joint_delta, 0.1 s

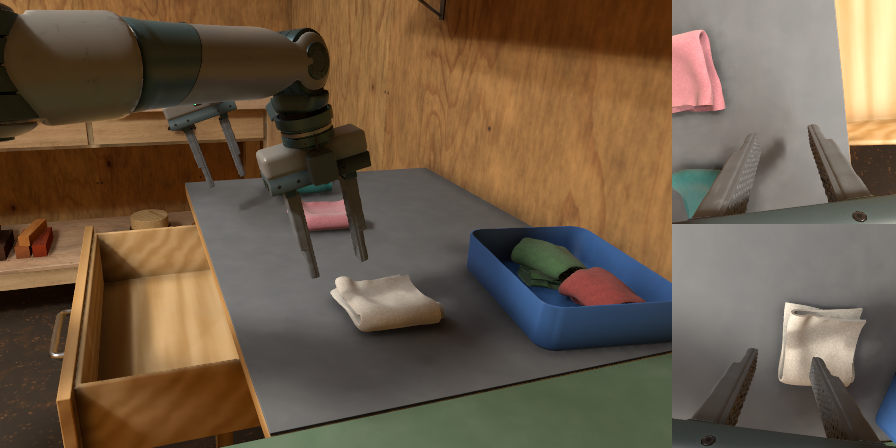R joints 102 33 -103 69 -87 76 -54, 801 -282 891, 24 0 -97, 97 0 24, 58. L joints 80 32 -66 93 69 -96 -36, 725 177 883, 30 -5 -95, -95 1 -30, 53. Torso joints 566. Base. Camera 566 -939 1203, 31 88 -35, 95 -32 3

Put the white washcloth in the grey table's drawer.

L513507500412505509415500 B500500500
